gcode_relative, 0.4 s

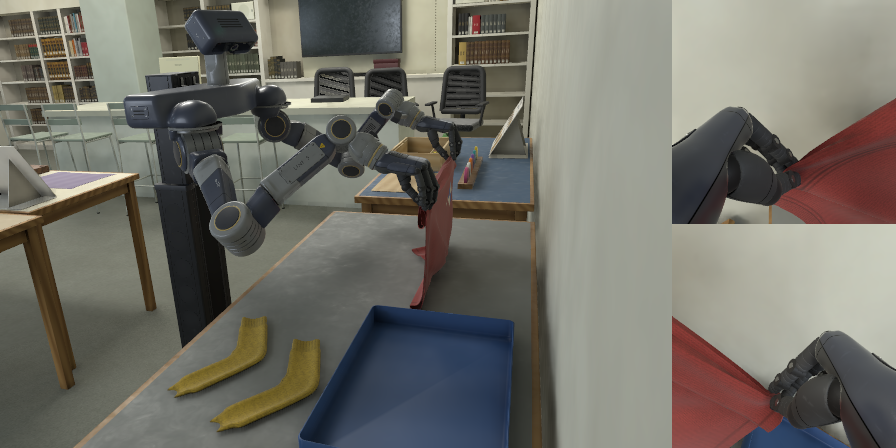R 643 -213 264, 37 0 -93, 93 0 37, 0, tips 14 37 125, 22 50 126, 4 52 126, -12 47 122, -27 49 110. L 643 212 277, 38 0 -93, -93 0 -38, 1, tips 16 -36 125, 22 -52 126, 6 -51 126, -13 -48 122, -28 -49 109. Base. Camera 827 -1307 599, -32 89 -32, 94 32 -5

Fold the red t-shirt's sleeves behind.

T1 G91 G1 X-10.8 Y0.9 Z-0.3
T2 G91 G1 X-11.1 Y0.9 Z-0.1 A0.0 B0.0 C0.0 S0.0
M100 (base) 12.0 0.1 0.0
